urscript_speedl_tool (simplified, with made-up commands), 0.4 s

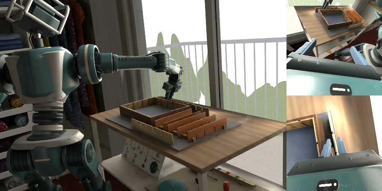R 113 416 1657, -28 87 41, 82 0 57, 22. L -527 209 1569, 86 50 -12, -10 -7 -99, 110. Base. Camera 479, -2 23 97, 99 11 0

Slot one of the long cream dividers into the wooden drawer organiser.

right: speedl(in_tool([-0.011, 0.000, 0.015, 0.00, 0.00, 0.00]), a=5)
right: rq_move(205)
left: speedl(in_tool([0.000, 0.000, 0.000, 0.00, 0.00, 0.00]), a=5)
left: rq_move(0)
set_base([0.000, 0.000, 0.000])
